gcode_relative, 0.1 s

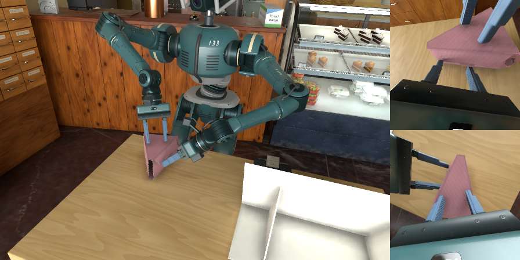R 525 5 97, 33 27 -90, 59 -80 -3, 50. L 560 74 48, 24 -74 -63, -94 0 -35, 56. Base. Camera 1206 406 602, -80 -31 -51, -38 93 4

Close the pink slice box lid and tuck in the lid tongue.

T2 G91 G1 X-0.2 Y1.0 Z0.9 A-3.9 B0.2 C0.4 S56.4
